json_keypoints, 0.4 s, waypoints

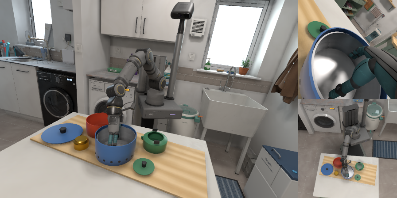R 540 -275 47, -2 7 -100, 99 -16 -3, 81, tips 13 -11 101, 17 93 100, 4 97 99. Camera 1037 -278 422, -92 22 -33, 19 97 12
{"arm": {"points": [541.9, -283.2, 166.9, 490.3, -266.4, 48.7, 589.5, -282.9, 45.8], "thumb": [12.8, -11.0, 101.4], "index": [17.2, 93.3, 99.6], "middle": [3.9, 96.8, 99.0]}}

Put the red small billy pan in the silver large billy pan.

{"arm": {"points": [541.8, -282.1, 167.6, 490.7, -267.4, 48.9, 590.1, -283.1, 46.8], "thumb": [13.2, -19.7, 98.9], "index": [17.8, 97.9, 99.0], "middle": [3.9, 99.0, 100.4]}}
